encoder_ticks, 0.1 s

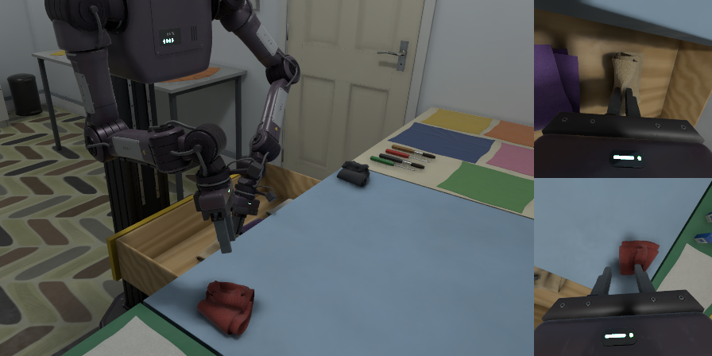R joints -1 -4 8 108 -33 -93 -9, 481 -220 912, 25 0 -97, 54 -83 14, 42. L joints 24 38 -87 90 -22 -20 107, 275 28 705, 6 -49 -87, -3 -87 48, 8. Torso joints 831. Base. Camera 984 -766 1425, -53 72 -45, 80 60 2
2041,2006,2137,3276,1668,990,1945,42,2323,2485,1058,3075,1801,1818,3262,8,831,0,0,2048

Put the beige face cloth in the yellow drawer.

2041,2006,2137,3275,1669,990,1945,42,2323,2475,1048,3037,1813,1838,3251,4,831,0,0,2048
